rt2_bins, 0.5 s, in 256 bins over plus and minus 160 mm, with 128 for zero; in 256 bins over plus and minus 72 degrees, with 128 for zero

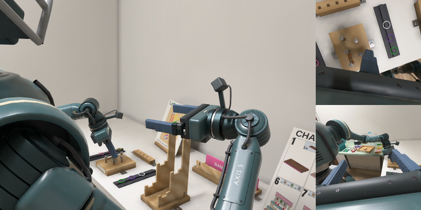R 391 -98 340, -32 95 -7, 94 32 9, 110. L 455 279 75, 37 -21 -91, -49 -87 1, 0. Base. Camera -9 -586 530, 59 77 -25, 80 -60 3

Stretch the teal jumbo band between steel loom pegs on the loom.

0 128 128 128 128 128 128 0 137 142 127 128 128 128 255 128 128 128
